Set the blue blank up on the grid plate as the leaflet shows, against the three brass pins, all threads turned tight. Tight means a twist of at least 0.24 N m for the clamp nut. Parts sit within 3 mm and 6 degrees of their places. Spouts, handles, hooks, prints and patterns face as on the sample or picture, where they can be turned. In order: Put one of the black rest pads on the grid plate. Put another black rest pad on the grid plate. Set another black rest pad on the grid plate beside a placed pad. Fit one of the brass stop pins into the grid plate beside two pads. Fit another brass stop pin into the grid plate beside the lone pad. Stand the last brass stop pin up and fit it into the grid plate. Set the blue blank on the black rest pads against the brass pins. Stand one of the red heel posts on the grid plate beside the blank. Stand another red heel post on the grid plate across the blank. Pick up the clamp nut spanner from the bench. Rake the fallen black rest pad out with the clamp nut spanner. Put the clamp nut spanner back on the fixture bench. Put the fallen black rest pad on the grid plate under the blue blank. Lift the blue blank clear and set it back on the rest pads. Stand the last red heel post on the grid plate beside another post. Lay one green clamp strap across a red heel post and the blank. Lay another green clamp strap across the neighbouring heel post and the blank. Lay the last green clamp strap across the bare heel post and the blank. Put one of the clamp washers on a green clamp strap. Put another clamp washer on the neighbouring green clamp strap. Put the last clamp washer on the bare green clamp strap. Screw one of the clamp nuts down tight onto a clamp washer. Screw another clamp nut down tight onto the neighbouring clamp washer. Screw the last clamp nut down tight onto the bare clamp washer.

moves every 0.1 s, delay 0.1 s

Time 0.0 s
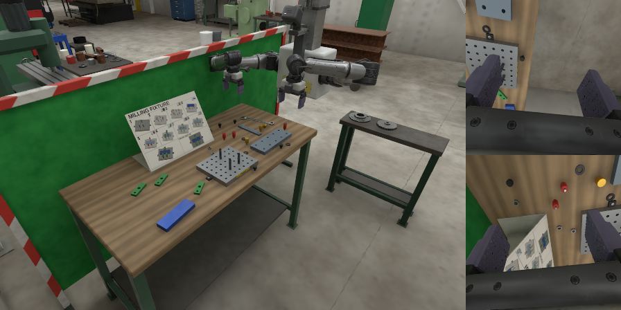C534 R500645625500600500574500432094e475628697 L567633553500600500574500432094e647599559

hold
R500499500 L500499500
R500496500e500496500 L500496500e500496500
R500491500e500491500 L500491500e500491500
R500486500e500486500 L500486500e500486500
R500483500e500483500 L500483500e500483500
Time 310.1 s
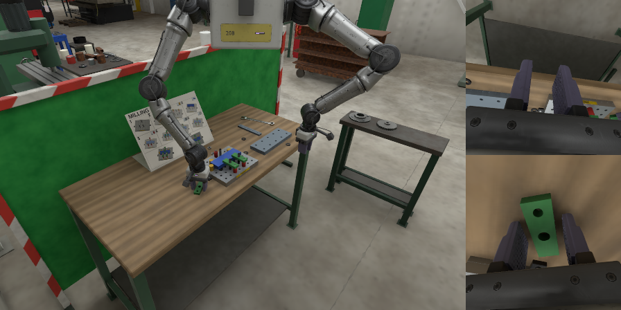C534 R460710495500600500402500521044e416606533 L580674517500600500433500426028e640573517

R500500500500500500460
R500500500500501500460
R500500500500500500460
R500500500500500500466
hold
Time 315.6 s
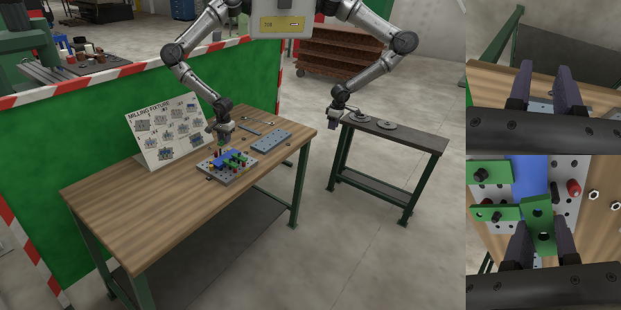C534 R488678544500600500425500566027e431587583 L628674570500600500440500420028e688573576

R496504501500538500500
R495504501500539500500
R495504501500539500500
R495505501500538500500
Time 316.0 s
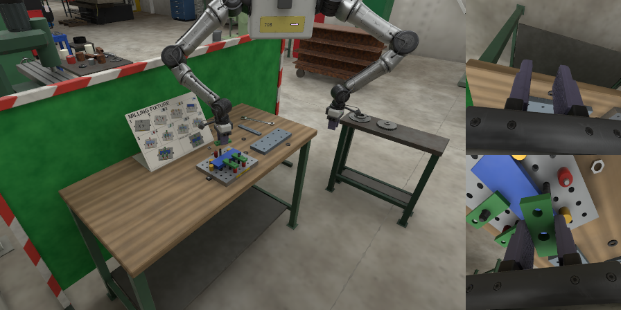C534 R486679544500600500474500596027e431591588 L628674570500600500440500420028e688573576

R496505501500538500500
R496504501500539500500
R496504501500539500500
R496505501500538500500
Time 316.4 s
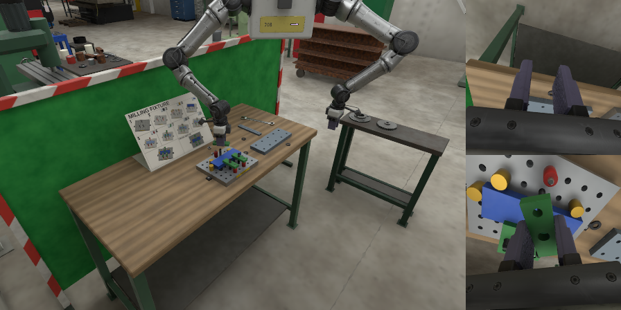C534 R484682545500600500531500595027e432594593 L628674570500600500440500420028e688573576

R497505501500536500500
R498508500500523500500
R498510500
R498506500500501500500
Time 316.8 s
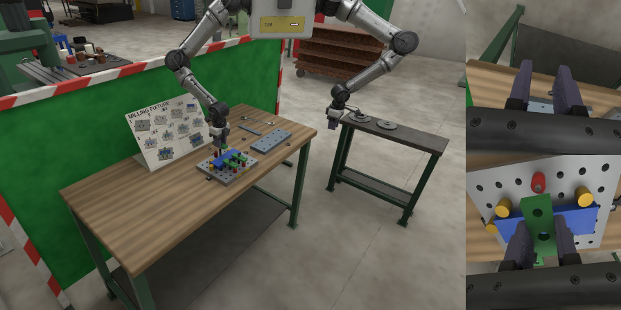C534 R483685545500600500567500574027e434597596 L628674570500600500440500420028e688573576

hold
R500500500
hold
hold
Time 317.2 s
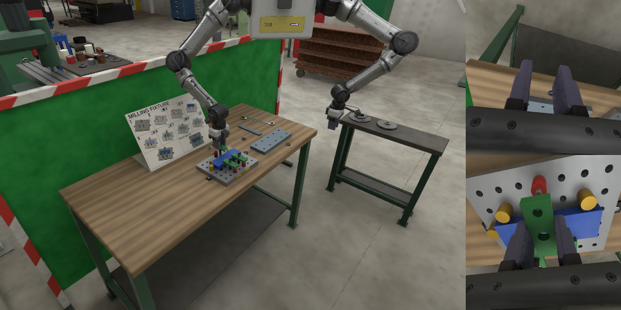C534 R482686545500600500567500574027e434598596 L628674570500600500440500420028e688573576

hold
R499499499
hold
hold
hold
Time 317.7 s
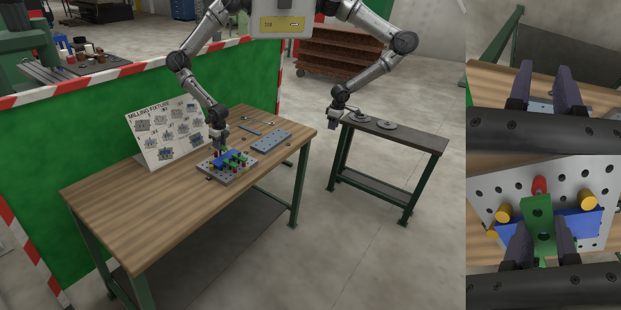C534 R482686545500600500567500574027e434597596 L628674570500600500440500420028e688573576

hold
R500501500
R501502500500501500500
R501504500
R500505500
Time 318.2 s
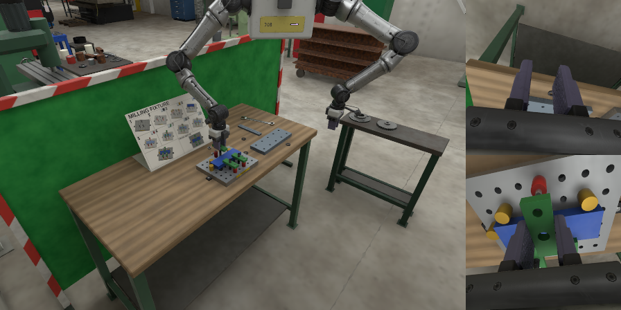C534 R483687545500600500568500574027e434598596 L628674570500600500440500420028e688573576

R499505500
R500505500e501500497
R500505500
R500504499
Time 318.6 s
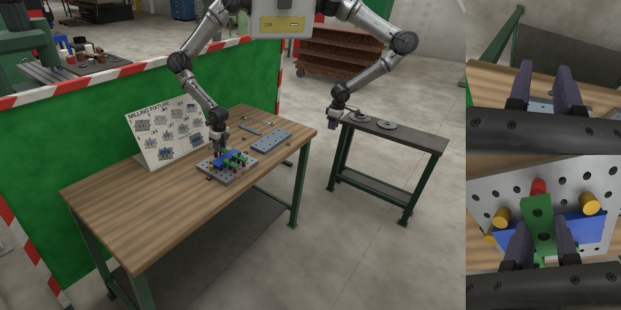C534 R482690545500600500568500574027e435599595 L628674570500600500440500420028e688573576

R500505500
R500505500
R500505500
R500505500
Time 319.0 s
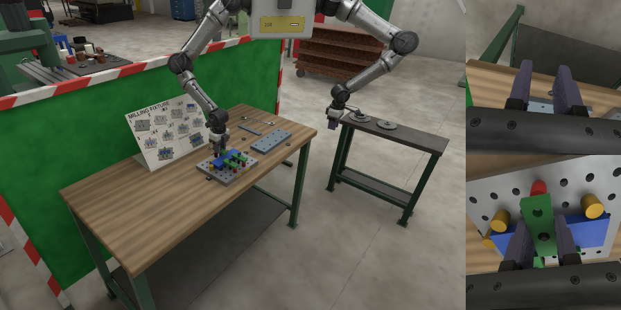C534 R482692545500600500568500574027e436600595 L628674570500600500440500420028e688573576

R500505500
R500505500
R500505500
R500505500500500500510
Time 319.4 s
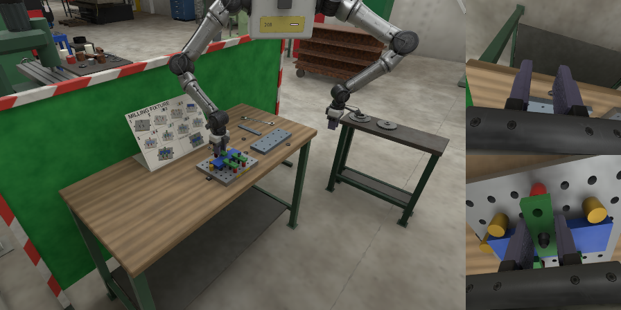C534 R482695545500600500568500574027e438601595 L628674570500600500440500420028e688573576

R500504500500500500509
hold
hold
hold
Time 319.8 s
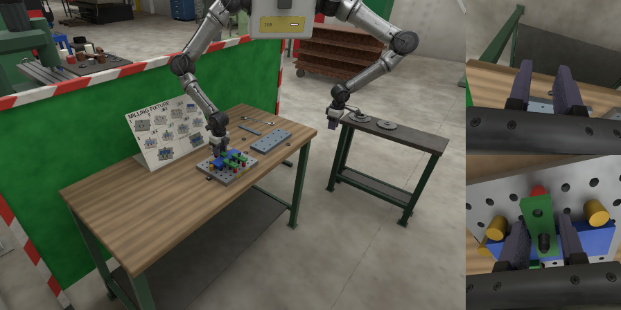C534 R482696545500600500568500574036e438601594 L628674570500600500440500420028e688573576

hold
R500494500
R500486500
R500477501
R501471504500500500506
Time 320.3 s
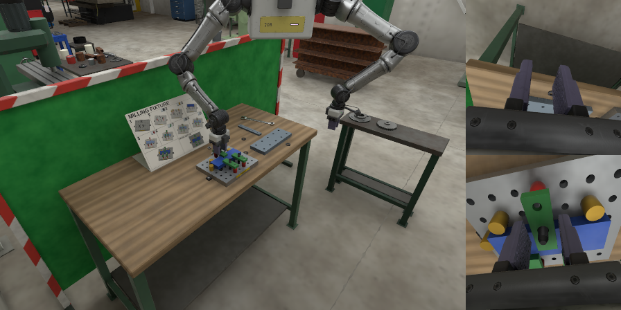C534 R483690545500600500568500574036e435599595 L628674570500600500440500420028e688573576

R506476512
R512487522
R518501532
R522510540
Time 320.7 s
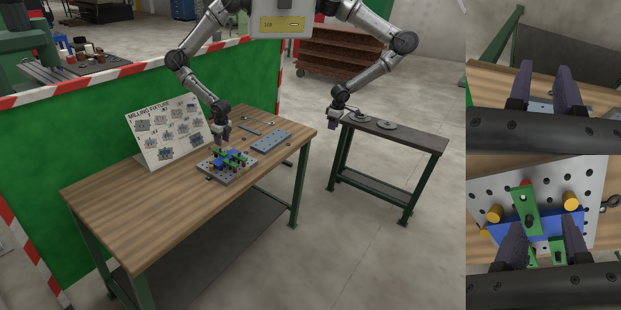C534 R487684554500600500568500574042e432597599 L628674570500600500440500420028e688573576

R525516544
R524518543
R524518543
R524517544
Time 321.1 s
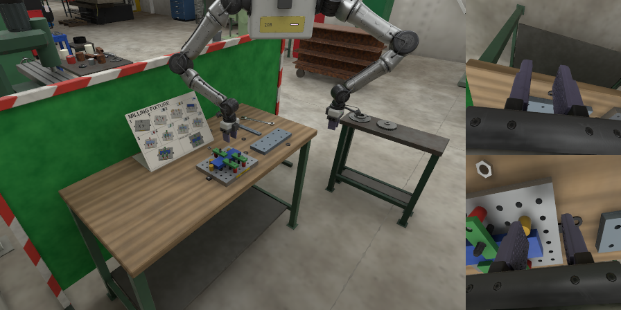C534 R498691573500600500568500574042e436603608 L628674570500600500440500420028e688573576

R525517544
R524518543
R523518543e516514519
R522517542e517513518
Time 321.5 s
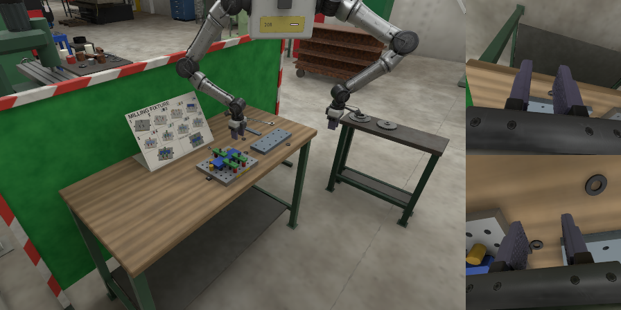C534 R508699592500600500568500574042e443610617 L628674570500600500440500420028e688573576

R520514535
R515512526
R508511514
R502511505
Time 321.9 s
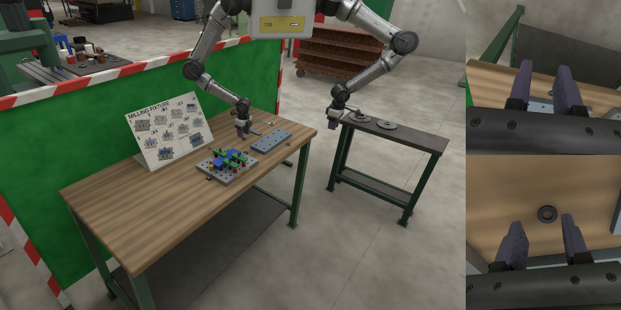C534 R515705603500600500568500574042e449614623 L628674570500600500440500420028e688573576

R500507501
R500502500
hold
hold
R500504499
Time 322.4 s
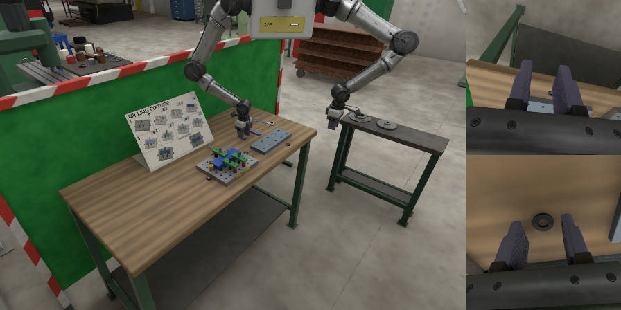C534 R515706604500600500568500574042e450614623 L628674570500600500440500420028e688573576

R500508499
R501509499
R501508500
R500506500
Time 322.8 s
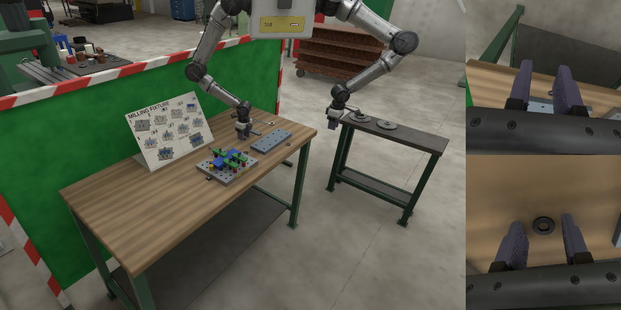C534 R515709603500600500568500574042e452616623 L628674570500600500440500420028e688573576

R500502500500499500500
hold
R500500500500500501460
R499500501500500501460
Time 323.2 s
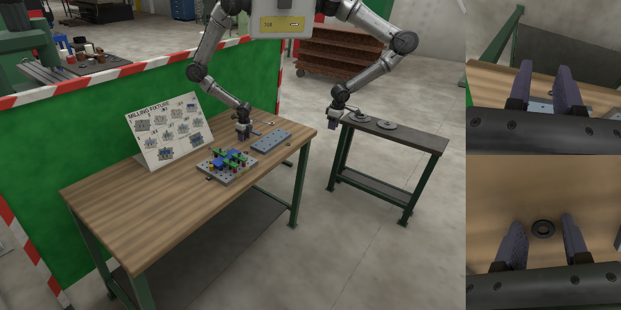C534 R515710603500600500567500574042e452616623 L628674570500600500440500420028e688573576

R500500501500500500460
R500500500
R500500499500500500460
hold
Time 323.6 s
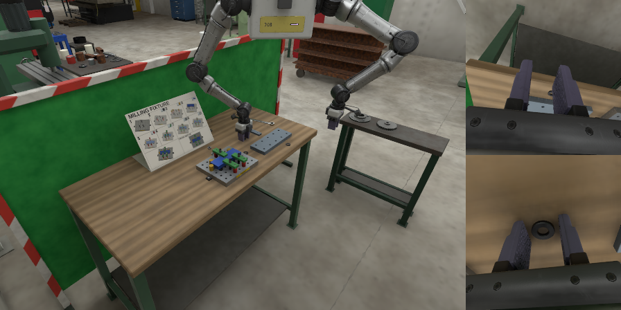C534 R515710604500600500567500574027e452616623 L628674570500600500440500420028e688573576

R500500500
hold
hold
hold
R500494500
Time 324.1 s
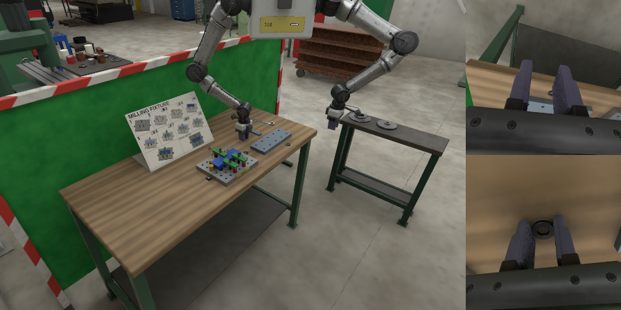C534 R515710603500600500567500574025e452616623 L628674570500600500440500420028e688573576

R499486497
R496478487
R494474475
R491477461
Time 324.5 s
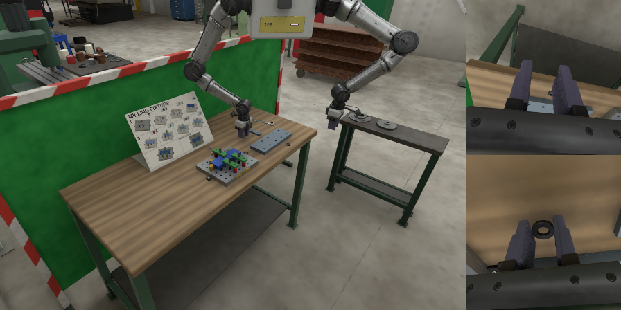C534 R514702598500600500567500574025e447613620 L628674570500600500440500420028e688573576

R488483453
R487486448e492492470
R488486448e494492469
R488486447e496492471
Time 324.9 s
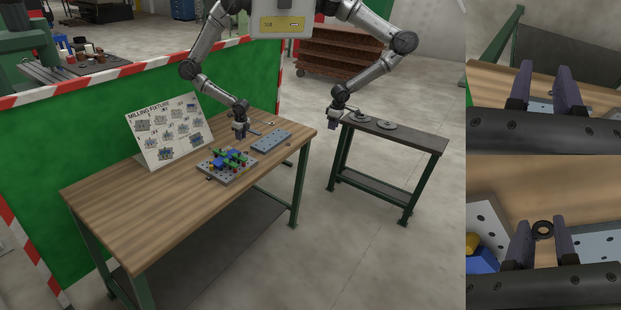C534 R508695577500600500567500574025e444610608 L628674570500600500440500420028e688573576

R487487448e497492473
R487487448
R487486448
R488486448
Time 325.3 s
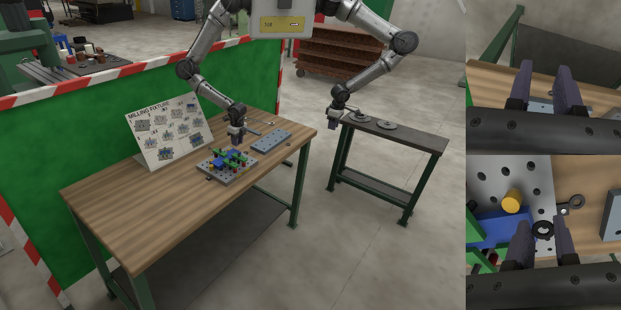C534 R503689554500600500567500574025e443606596 L628674570500600500440500420028e688573576

R488486448
R488487448
R487488450
R490494459
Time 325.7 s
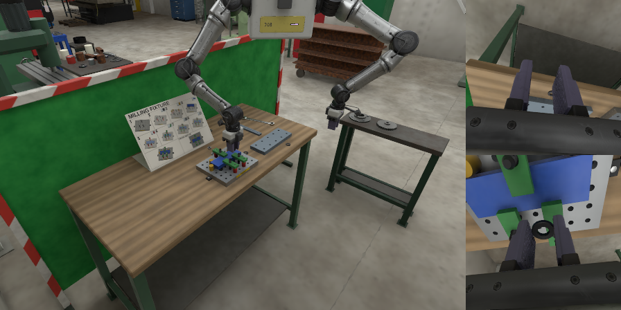C534 R497683532500600500567500574025e446603585 L628674570500600500440500420028e688573576

R493501469
R496508483
R498511493
R499508499
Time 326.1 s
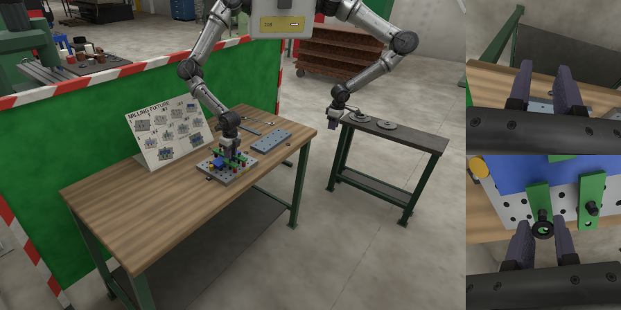C534 R495686523500600500567500574025e450604580 L628674570500600500440500420028e688573576

R500503500
hold
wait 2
R500502501
R500503501
